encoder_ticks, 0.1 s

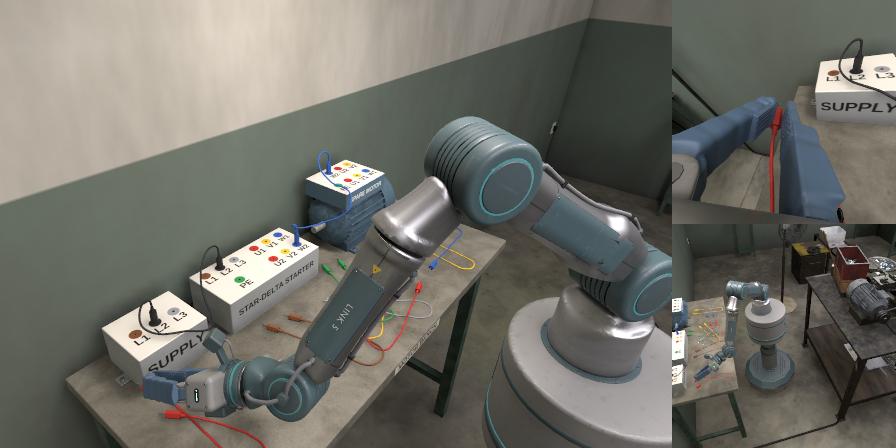R joints -75 50 98 -132 47 8, 355 704 133, 72 61 -32, 42 -76 -50, 11. Torso joints 179. Base. Camera -196 765 731, 70 -50 -52, -56 -83 4
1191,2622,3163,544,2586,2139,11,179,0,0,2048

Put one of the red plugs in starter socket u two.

1177,2600,3148,638,2599,2219,0,179,0,0,2048
